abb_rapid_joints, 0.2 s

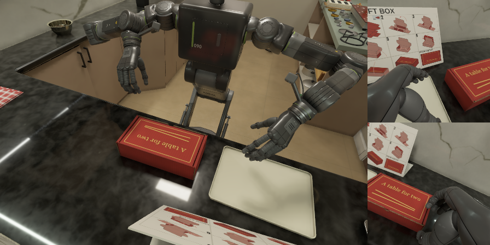R joints 67 58 -50 136 60 -80 74, 406 -142 196, 7 34 -94, 99 5 9, 50, tips 15 14 124, 21 79 125, 4 80 125, -13 80 121, -28 82 109. L joints 43 79 -40 112 99 -44 34, 455 274 154, -2 -64 -77, -100 4 0, 96, tips 15 12 123, 21 -106 124, 4 -107 125, -13 -107 122, -27 -102 104. Torso joints 291. Base. Camera 919 213 621, -67 -24 -71, -37 93 4
T_ROB_R: MoveAbsJ [67.1,58.2,-50.2,136.4,60.1,-79.8,73.7], vmax, fine, tool0;
T_ROB_R: g_MoveTo 50.0;
T_ROB_R: Set_thumb [15.3,14.3,124.0];
T_ROB_R: Set_index [21.1,78.8,125.1];
T_ROB_R: Set_middle [4.0,79.8,125.1];
T_ROB_R: Set_ring [-12.8,79.7,121.4];
T_ROB_R: Set_little [-27.6,82.1,109.4];
T_ROB_L: MoveAbsJ [43.5,79.4,-40.5,112.1,98.8,-43.5,34.2], vmax, fine, tool0;
T_ROB_L: g_MoveTo 96.0;
T_ROB_L: Set_thumb [14.7,12.1,123.0];
T_ROB_L: Set_index [20.6,-105.6,124.2];
T_ROB_L: Set_middle [3.7,-106.5,125.3];
T_ROB_L: Set_ring [-13.0,-106.7,121.8];
T_ROB_L: Set_little [-27.4,-101.9,103.5];
Set_torso [291.1];
Set_base [0.0,0.0,0.0];

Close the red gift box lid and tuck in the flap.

T_ROB_R: MoveAbsJ [66.9,58.1,-50.4,136.2,59.8,-79.6,73.6], vmax, fine, tool0;
T_ROB_R: g_MoveTo 50.2;
T_ROB_R: Set_thumb [15.4,14.8,124.0];
T_ROB_R: Set_index [21.1,78.5,125.1];
T_ROB_R: Set_middle [4.0,80.3,125.4];
T_ROB_R: Set_ring [-12.8,79.5,121.4];
T_ROB_R: Set_little [-27.6,81.6,109.4];
T_ROB_L: Set_thumb [14.8,12.2,123.3];
T_ROB_L: Set_index [20.5,-105.5,124.3];
T_ROB_L: Set_middle [3.8,-106.6,125.3];
T_ROB_L: Set_ring [-12.9,-106.7,121.8];
T_ROB_L: Set_little [-28.0,-104.0,102.6];
Set_base [-0.1,-0.1,0.0];
